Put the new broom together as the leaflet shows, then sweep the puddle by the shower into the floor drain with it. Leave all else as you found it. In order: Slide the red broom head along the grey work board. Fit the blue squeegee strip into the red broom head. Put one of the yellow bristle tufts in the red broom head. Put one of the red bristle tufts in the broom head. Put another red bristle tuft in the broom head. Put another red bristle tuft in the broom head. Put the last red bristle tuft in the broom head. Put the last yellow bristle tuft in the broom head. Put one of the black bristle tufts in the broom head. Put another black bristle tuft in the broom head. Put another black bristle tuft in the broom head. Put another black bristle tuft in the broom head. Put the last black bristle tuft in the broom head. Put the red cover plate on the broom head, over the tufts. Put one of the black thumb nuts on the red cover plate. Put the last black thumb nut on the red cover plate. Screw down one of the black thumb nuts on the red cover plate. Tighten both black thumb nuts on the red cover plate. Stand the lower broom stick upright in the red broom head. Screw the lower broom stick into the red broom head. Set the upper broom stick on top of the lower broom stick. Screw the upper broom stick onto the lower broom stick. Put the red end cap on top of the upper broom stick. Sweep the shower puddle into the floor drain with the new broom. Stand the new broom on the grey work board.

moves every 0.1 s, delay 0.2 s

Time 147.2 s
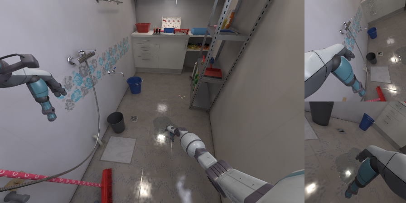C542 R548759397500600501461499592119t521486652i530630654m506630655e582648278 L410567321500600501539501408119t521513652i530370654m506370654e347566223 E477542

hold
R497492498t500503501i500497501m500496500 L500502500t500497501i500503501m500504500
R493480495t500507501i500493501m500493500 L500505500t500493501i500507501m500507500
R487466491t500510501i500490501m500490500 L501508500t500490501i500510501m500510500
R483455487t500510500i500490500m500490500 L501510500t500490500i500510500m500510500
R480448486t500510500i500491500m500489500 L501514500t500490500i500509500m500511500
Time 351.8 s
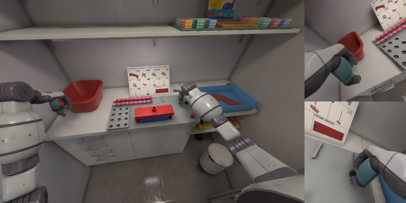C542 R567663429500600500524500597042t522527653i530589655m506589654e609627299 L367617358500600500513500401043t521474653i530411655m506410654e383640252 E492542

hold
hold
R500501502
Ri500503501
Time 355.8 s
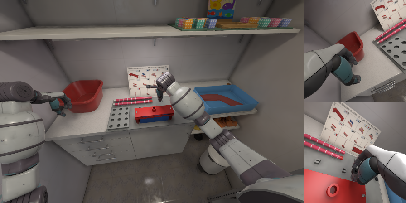C542 R513632401500600501504499600019t521537653i530577654m505577654e593628308 L367617357500600500513500401043t521474653i530411655m506410654e383640252 E492542

R450500474500494501500e474504505
R450500474500494501500
R450501474499493500500
R449501474499493500500
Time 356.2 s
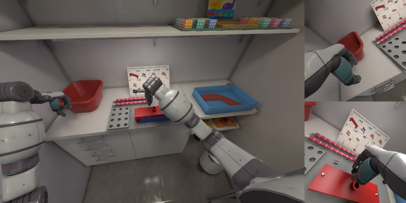C542 R492632391500600501495499600019t521537653i530577654m505577654e582631310 L367617358500600500513500401043t521474653i530411655m506410654e383640252 E492542

R456505478499495500500
R467513483500497501500
R482515490
R493509496
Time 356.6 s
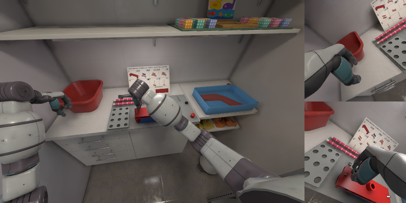C542 R472634380500600500487500599019t521537653i530577654m505577654e568634311 L367617358500600500513500401043t521474653i530411655m506410654e383640252 E492542

hold
hold
hold
hold
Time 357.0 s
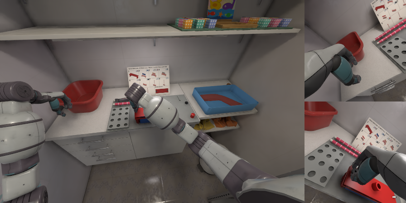C542 R470636379500600500487500599019t521537653i530577654m505577654e567635310 L367617358500600500513500401043t521474653i530411655m506410654e383640252 E492542

R500502500
R500504500t502516496i499490497m501493498
R500506499
R500506500
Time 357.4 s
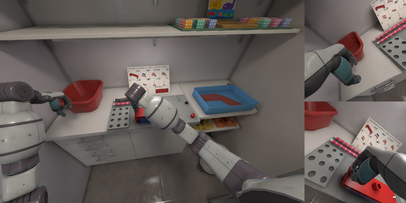C542 R470637379500600500487500599019t521537653i530577654m505577654e567635309 L367617358500600500513500401043t521474653i530411655m506410654e383640252 E492542

R500506500
R500506500
R500506500e503499500
R500506500
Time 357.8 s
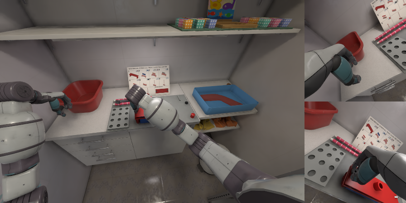C542 R470639379500600500487500599019t521537653i530577654m506577655e567636308 L367617358500600500513500401043t521474653i530411655m506410654e383640252 E492542

R500505500
R500505500
R500500500
hold
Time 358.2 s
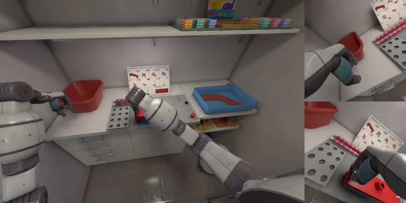C542 R470641379500600500487500599019t521537653i530576654m506576655e568636308 L367617358500600500513500401043t521474653i530411655m506410654e383640252 E492542

hold
hold
hold
hold
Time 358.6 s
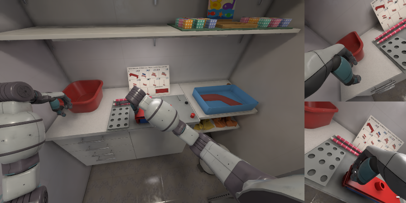C542 R470641379500600500487500599019t521537653i530576654m506576655e568636308 L367617358500600500513500401043t521474653i530411655m506410654e383640252 E492542

Rt501516495i499491497m500494497
Rt501508498i500496499m500497499 Lt500501500i500499500m500499500
Rt501500500i501500500m501500500
Rt500499500i500501500m500501500
